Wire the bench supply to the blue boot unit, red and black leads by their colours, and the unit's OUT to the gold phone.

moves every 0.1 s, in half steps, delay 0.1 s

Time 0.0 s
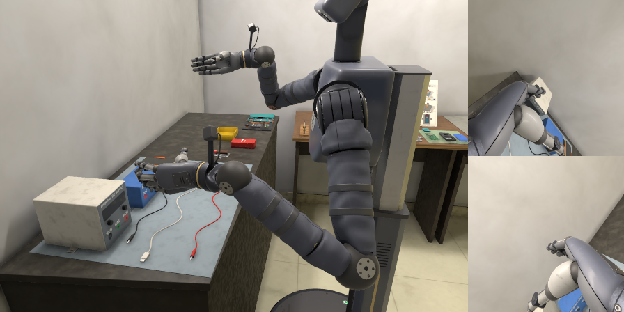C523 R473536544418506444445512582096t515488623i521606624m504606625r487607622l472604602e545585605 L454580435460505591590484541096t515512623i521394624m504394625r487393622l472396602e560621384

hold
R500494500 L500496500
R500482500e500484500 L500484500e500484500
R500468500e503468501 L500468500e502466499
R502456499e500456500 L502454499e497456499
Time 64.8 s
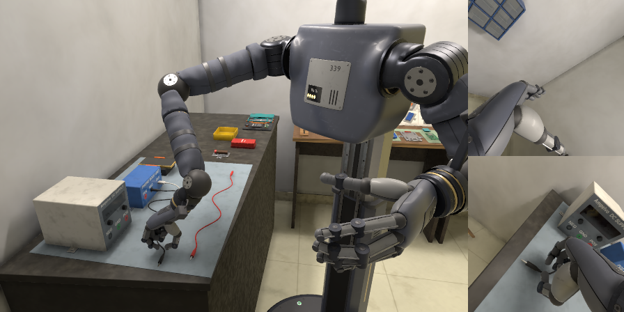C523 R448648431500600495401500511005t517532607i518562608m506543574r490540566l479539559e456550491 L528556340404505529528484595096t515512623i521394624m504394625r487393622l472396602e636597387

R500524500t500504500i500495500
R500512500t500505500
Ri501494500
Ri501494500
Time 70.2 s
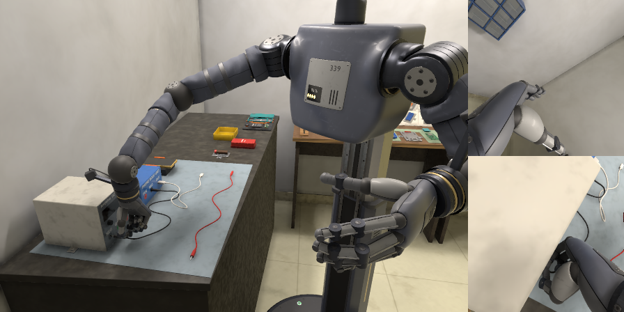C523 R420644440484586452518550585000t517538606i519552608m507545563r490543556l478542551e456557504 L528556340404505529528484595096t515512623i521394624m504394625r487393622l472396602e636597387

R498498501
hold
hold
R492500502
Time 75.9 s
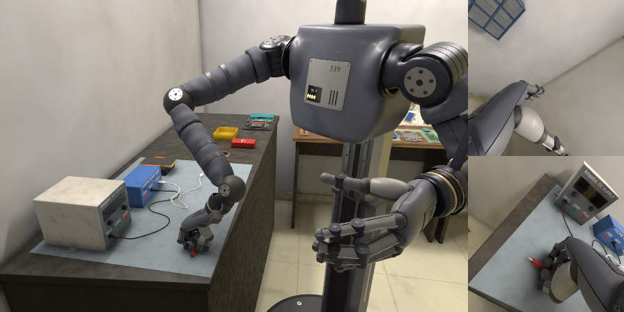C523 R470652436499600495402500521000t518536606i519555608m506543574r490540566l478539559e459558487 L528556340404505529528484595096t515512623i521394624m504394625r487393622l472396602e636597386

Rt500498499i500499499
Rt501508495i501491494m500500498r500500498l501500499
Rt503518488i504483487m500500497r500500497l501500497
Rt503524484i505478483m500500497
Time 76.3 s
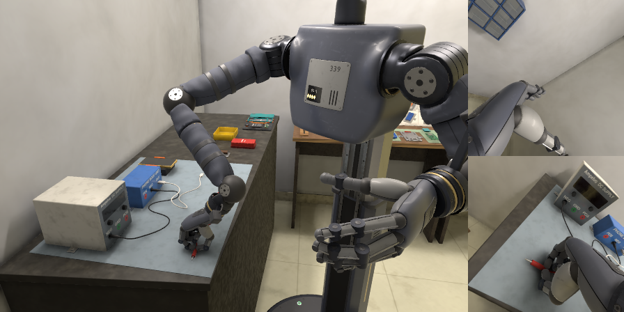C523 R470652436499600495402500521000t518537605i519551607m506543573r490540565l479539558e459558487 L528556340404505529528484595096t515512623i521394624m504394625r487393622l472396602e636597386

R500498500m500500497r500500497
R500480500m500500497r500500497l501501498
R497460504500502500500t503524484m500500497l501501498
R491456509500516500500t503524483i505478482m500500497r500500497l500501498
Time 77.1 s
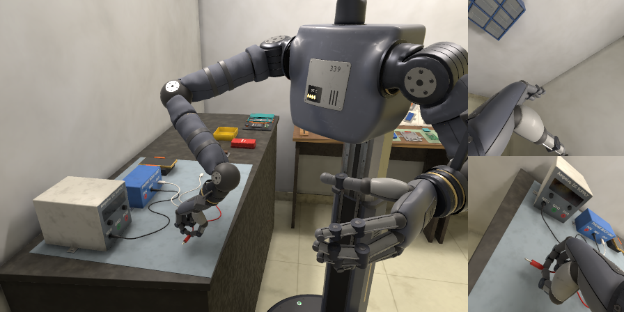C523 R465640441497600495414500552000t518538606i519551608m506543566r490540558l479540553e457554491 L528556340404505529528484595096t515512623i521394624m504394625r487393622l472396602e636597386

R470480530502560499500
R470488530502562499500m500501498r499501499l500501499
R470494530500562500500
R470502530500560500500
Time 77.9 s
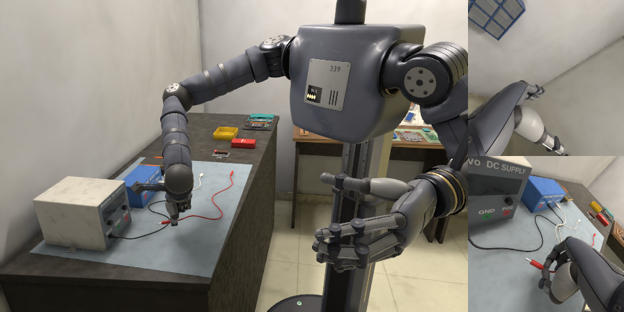C523 R452640454495600499491500600000t518538606i519551608m506544563r490543556l478542551e457558499 L528556340404505529528484595096t515512623i521394624m504394625r487393622l472396602e636597386

R473520523500548500500
R482514517500536500500
R488510512500524500500
hold
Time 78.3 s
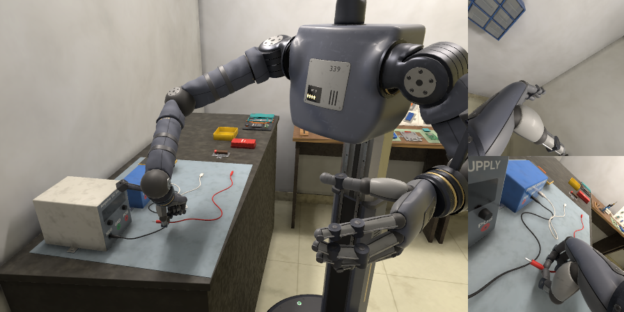C523 R447644458495600501520500598000t518538606i519551608m506544563r490543556l478542551e458561500 L528556340404505529528484595096t515512623i521394624m504394625r487393622l472396602e636597386

R498500501500502500500
hold
hold
R478500506501502502500
R454500510501504502500
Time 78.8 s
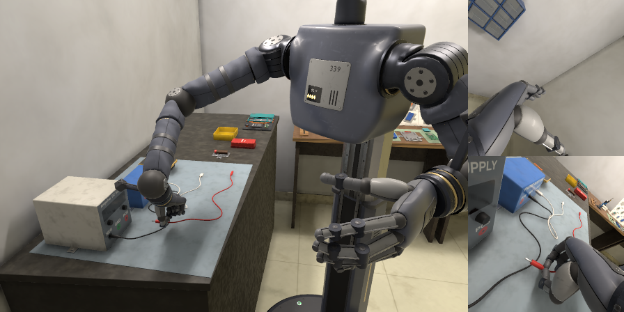C523 R446644458495600501521500598000t518538606i519551608m506544563r490543556l478542551e458561500 L528556340404505529528484595096t515512623i521394624m504394625r487393622l472396602e636597386

R438500514500504500500
R433500514500504500500
R445500510501504502500
R463500506
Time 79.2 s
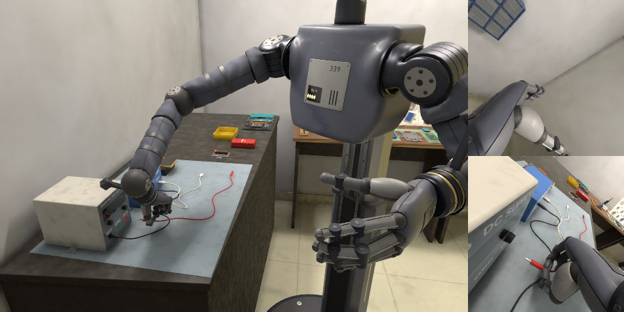C523 R435644461495600502524500597000t518538606i519551608m506544563r490543556l478542551e458560499 L528556340404505529528484595096t515512623i521394624m504394625r487393622l472396602e636597386

R474498506
R477498507
R477500507
R476500505
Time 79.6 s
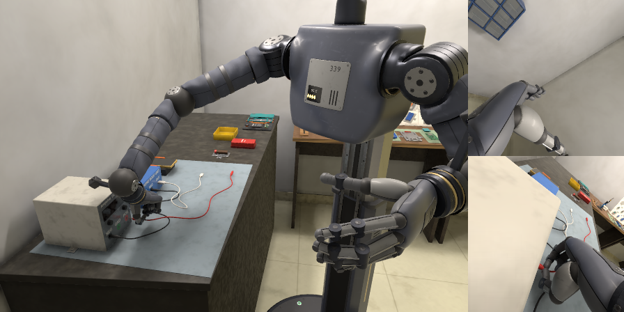C523 R427644463495600502525500597000t518538606i519551608m506544563r490543556l478542551e458560496 L528556340404505529528484595096t515512623i521394624m504394625r487393622l472396602e636597386

R476500505
R476498505
R475498507
R471500509
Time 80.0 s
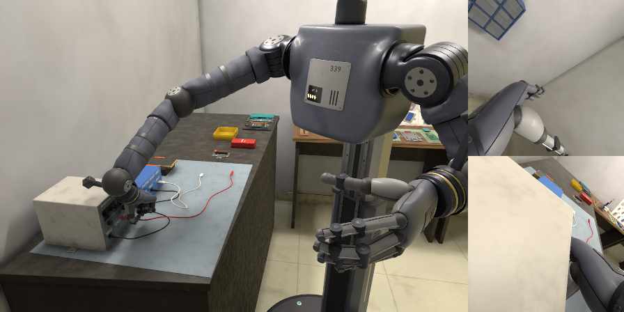C523 R424644463495600502525499597000t517538607i519552608m506544563r490543556l478542551e458560494 L529556340404505529528484595096t515512623i521394624m504394625r487393622l472396602e636597387

R471500509
Ri506477479m500501500
hold
hold
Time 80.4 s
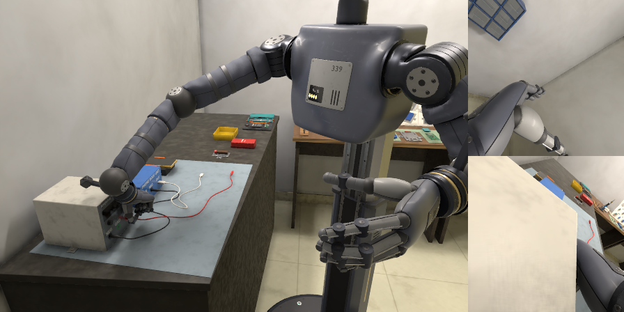C523 R422644463495600502525500597000t516539607i519552609m506545563r490543556l478542551e459560494 L529556340404504529528484595096t515512623i521394624m504394625r487393622l472396602e636597387

R492500502
R504500498500500500500i506477480
R505500497t504518488i504483486m500500502r500499502l500499501
Rt502505497i501498495m500498506r500499504l501499502
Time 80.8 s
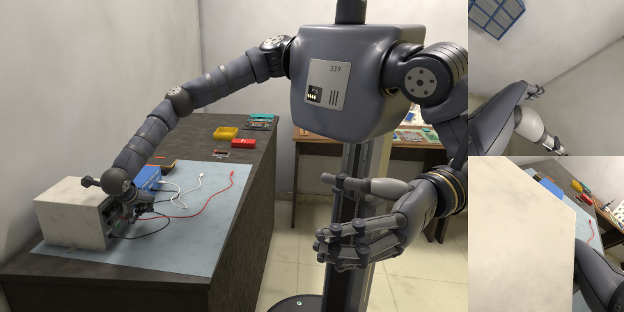C523 R422644463495600502525500597000t517538607i519552609m506545563r490543556l478542551e458559495 L527556340404505529528484595096t515512623i521394624m504394625r487393622l472396602e636597386

Rt501495500i499509499m500497508r500498508l501498507
Rt501493500i499510499m500499508r500499505
Rt500492501i499510501l500499505
Rt499496501i499504501m500501503r500500502l500499503
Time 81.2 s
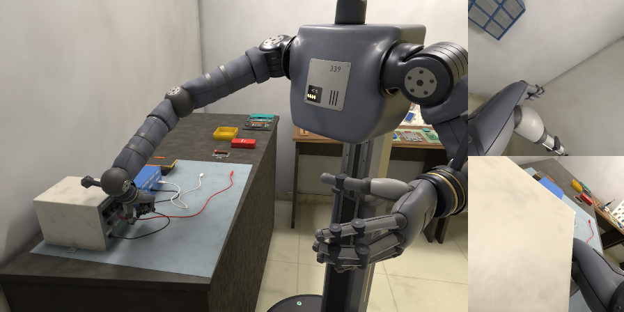C523 R423644463495600502525500597005t518533606i518561607m506543572r490541563l479540558e458560495 L528556340404505529528484595096t515512623i521394624m504394625r487393622l472396602e636597386

Rm500500502
R501496502t500501500i500499500r500500502
R510480502500502500500r500500502
R519464509500506500500r500499501
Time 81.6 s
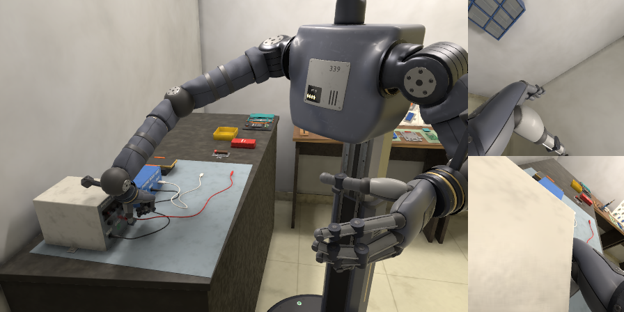C523 R424642463495600502525499597006t517532607i518562608m506543574r490541565l479539560e458559496 L528556340404505529528484595096t515512623i521394624m504394625r487393622l472396602e636597386

R532466540500524500500
R540476576500542500500
R545482596500552500500
R548484603500556500500
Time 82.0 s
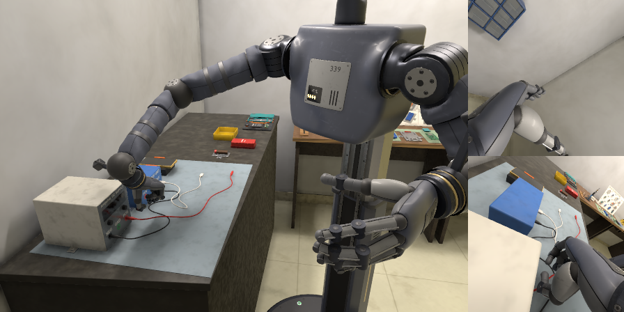C523 R432636477495600503550500587005t518532607i518562608m506543574r490540566l479539560e456555514 L528556340404505529528484595096t515512623i521394624m504394625r487393622l472396602e636597386

R549488605499558498500
R549490605499560498500
R551494604500560500500
R551500604500558500500
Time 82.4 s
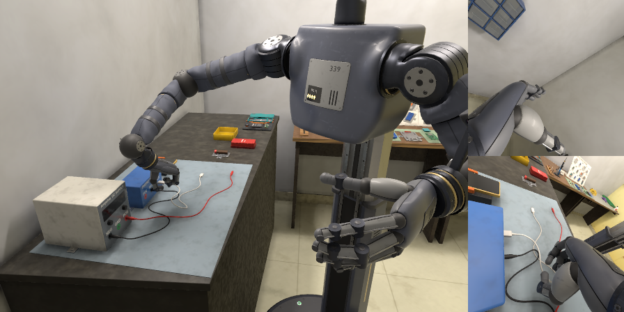C523 R443634500496600505582500557005t518532607i518562608m506543574r490540566l479539560e461551540 L528556340404505529528484595096t515512623i521394624m504394625r487393622l472396602e636597386

R548508603499558498500
R548512603499558498500
R548516603499558498500
R548520601500556500500
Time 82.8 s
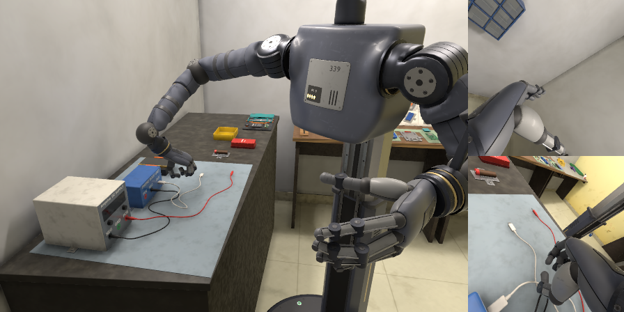C523 R454636523499600506599500515005t518532607i518562608m506543574r490540566l479539560e471544561 L528556340404505529528484595096t515512623i521394624m504394625r487393622l472396602e636597386

R544520594500552500500
R538516581500546500500
R526512561500534500500
R518508538500520500500
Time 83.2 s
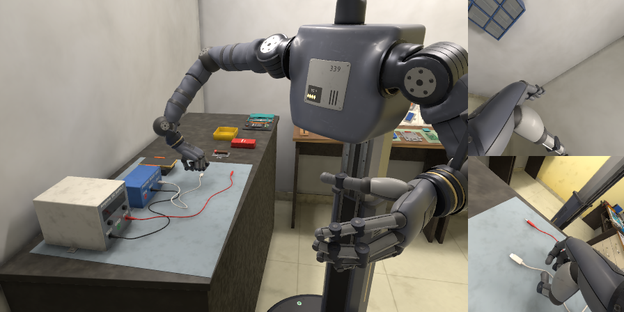C523 R462640541500600506598501481005t518532607i518562608m506543574r490540566l479539560e480536571 L528556340404505529528484595096t515512623i521394624m504394625r487393622l472396602e636597386

R510504517499510498500
hold
hold
hold
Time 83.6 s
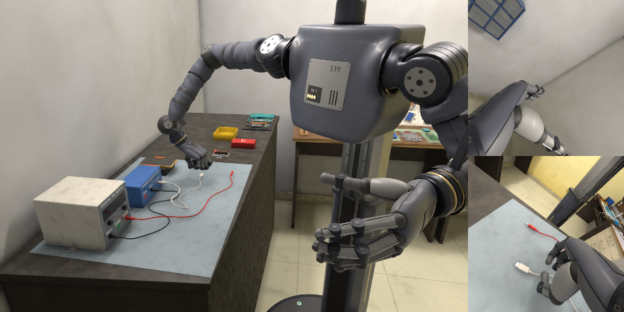C523 R464641543501600506597500477005t518532607i518562608m506543574r490540566l479539560e481535572 L528556340404505529528484595096t515512623i521394624m504394625r487393622l472396602e636597386

R499516507
R500532513498498501500
R500540513
R499538512
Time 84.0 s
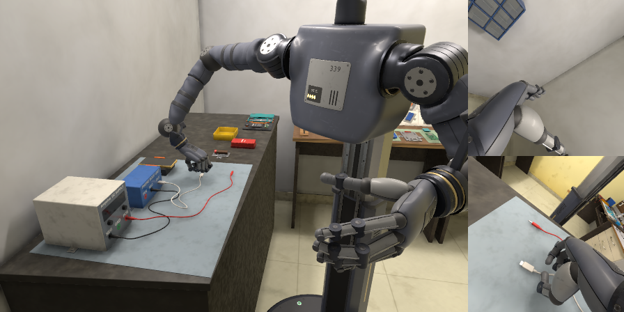C523 R464646545501600505597500478005t518532607i518562608m506543574r490540566l479539560e479538570 L528556340404505529528484595096t515512623i521394624m504394625r487393622l472396602e636597386

R501532506
R501524502
R500512500
hold
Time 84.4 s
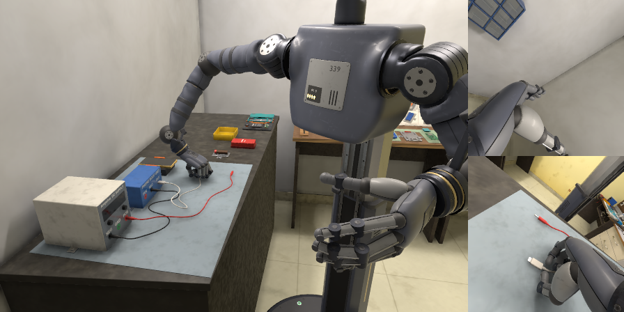C523 R463652546501600505597500478005t518532607i518562608m506543574r490540566l479539560e478542568 L528556340404505529528484595096t515512623i521394624m504394625r487393622l472396602e636597386

hold
Rt500504500i500496500
Ri500495500
R500500500i501495500
Rt500502500i501495500
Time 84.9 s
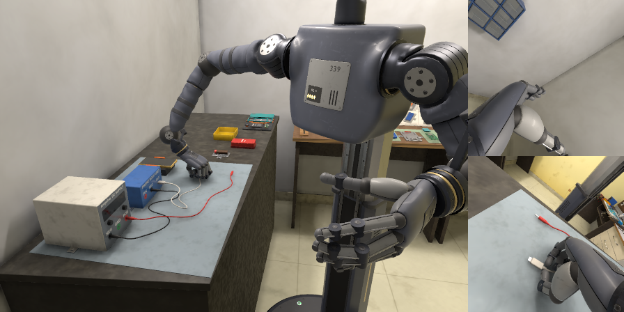C523 R463652546501600505597500478000t518536607i518558608m507543574r490540566l479539560e478541568 L528556340404505529528484595096t515512623i521394624m504394625r487393622l472396602e636597386

Ri501495500
Rt500502500i500495500
Rt500502500i500496500
Rt500498499i500499499
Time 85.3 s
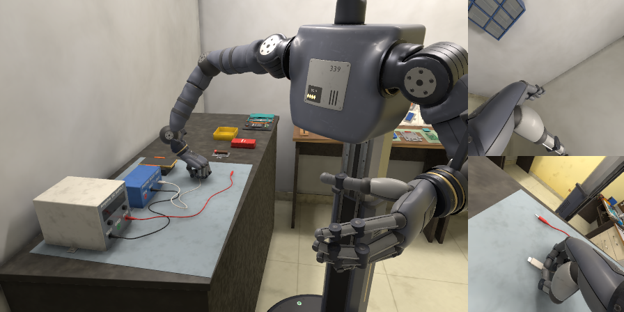C523 R464652546501600505597500478000t518537607i519553609m507543574r490540566l479539560e478541568 L528556340404505529528484595096t515512623i521394624m504394625r487393622l472396602e636597386

Rt500502498i501496498l500500499
Rt500504497i501495497m500500497r500500498l500500498
Rr500500497l501500497
Rm500500497
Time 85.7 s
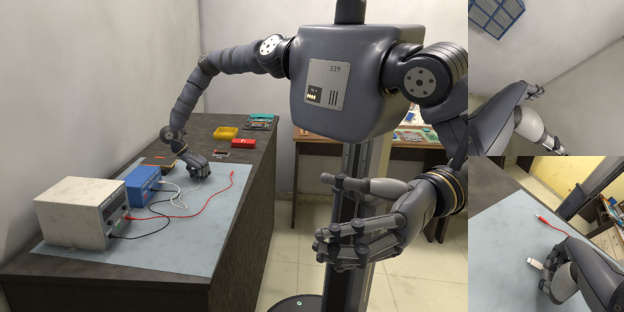C523 R463652546501600505597500478000t517537606i519552608m507543572r490540564l479539558e478541568 L528556340404505529528484595096t515512623i521394624m504394625r487393622l472396602e636597386

Ri501496498m500500497r500500497l501501497
Rt501505498i501495498m500500497r500500497
Rt501506497i501495497m500500497l500500498
R500496500i501494496m500500497r500500497l500500498
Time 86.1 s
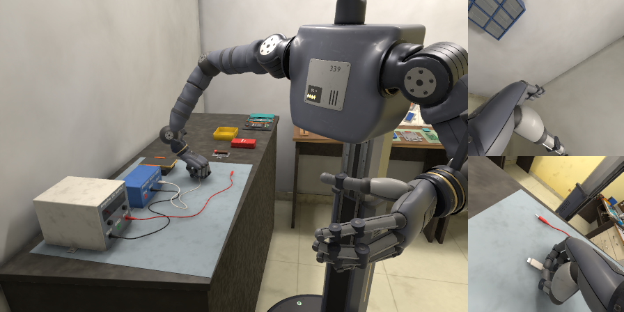C523 R463652546501600505597500478000t517537606i519552608m507543568r490540561l479540555e478541568 L528556340404505529528484595096t515512623i521394624m504394625r487393622l472396602e636597386

R501480502500498500500t501507497i501493496m500500497r500501498
R501462502500496500500t501508496m500501498l500501498
R502462504500486500500t501509496i502492495m500501498r500501499
R505470506502472499500r499501499l500501499
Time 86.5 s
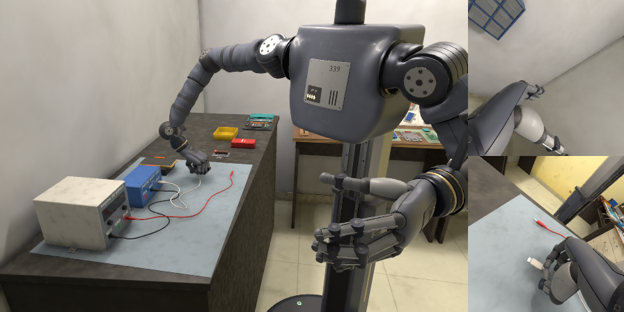C523 R464645546501600505598500483000t517537606i519551608m507544565r490541559l479540553e480538571 L528556340404505529528484595096t515512623i521394624m504394625r487393622l472396602e636597387

R507478510502458499500t501510495i502491494l500501499
R506486513500448500500
R506490513500442500500t501511494i502490493m500500499r500501498l500501499
R509490514500440500500
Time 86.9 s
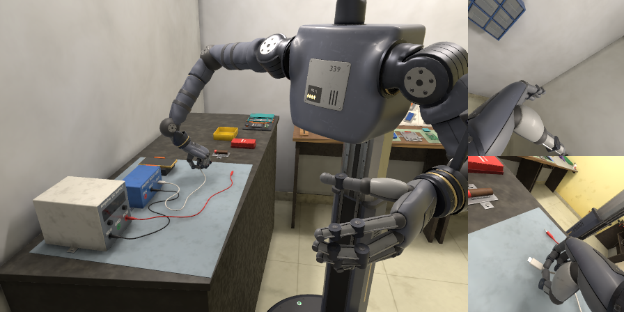C523 R465642549499600505598500520000t517537606i519552608m507544564r490542558l478541552e480536571 L528556340404505529528484595096t515512623i521394624m504394625r487393622l472396602e636597386

R509492514500442500500
R509494515502442499500t501509495i501491494m500501499r500501499l500500499
R507500514502442499500t501506497i501494496
R507504514500442500500t501505498i500495497
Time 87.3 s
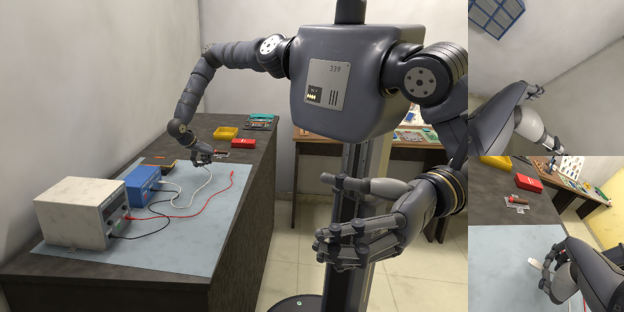C523 R467641552497600504579500561000t517537606i521552608m507545563r490543556l478542551e481535572 L528556340404505529528484595096t515512623i521394624m504394625r487393622l472396602e636597387

R509506514500442500500
R509508514500442500500
R507508514500444500500
R507510514500446500500
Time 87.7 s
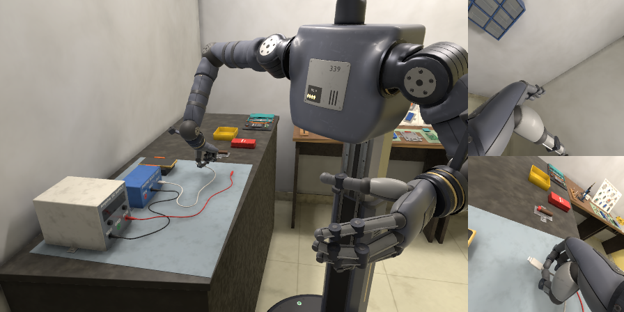C523 R468642555496600502545500589000t517537607i519552608m507545563r490543556l478542551e483534573 L528556340404505529528484595096t515512623i521394624m504394625r487393622l472396602e636597386

R497508512501456502500
R487506510501468502500
R476504511500482500500
R471500509
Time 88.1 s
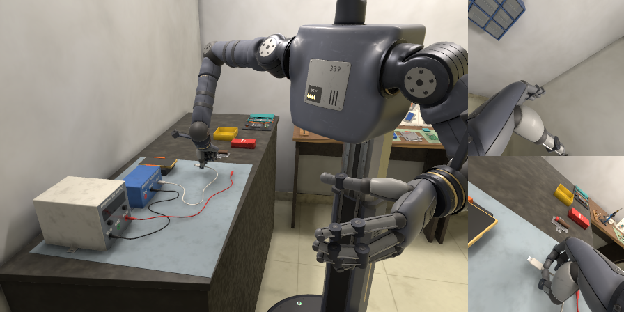C523 R466644558495600501521500598000t517537607i519552608m507545563r490543556l478542551e483533574 L528556340404505529528484595096t515512623i521394624m504394625r487393622l472396602e636597386

R479498503
R494500501
hold
hold
hold
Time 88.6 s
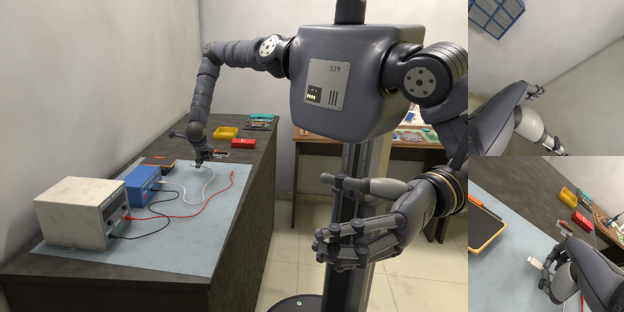C523 R463644558495600501521500598000t517537607i519552608m507545563r490543556l478542551e483533574 L528556340404505529528484595096t515512623i521394624m504394625r487393622l472396602e636597386

hold
hold
hold
hold
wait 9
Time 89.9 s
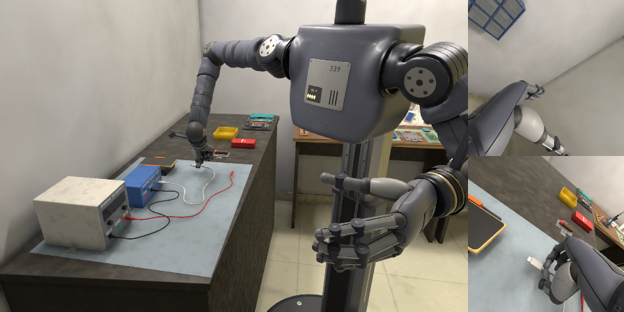C523 R463644558495600501521500598000t517537607i519552608m507545563r490543556l478542551e483533574 L528556340404505529528484595096t515512623i521394624m504394625r487393622l472396602e636597386

hold
hold
hold
hold
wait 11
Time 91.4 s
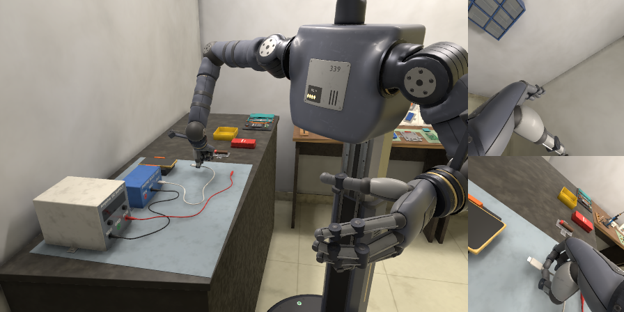C523 R463644558495600501521500598000t517537607i519552608m507545563r490543556l478542551e483533574 L528556340404505529528484595096t515512623i521394624m504394625r487393622l472396602e636597386

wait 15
R480500505497498499500
R459498511492496497500
R446498512490494498500
R446498512492494497500
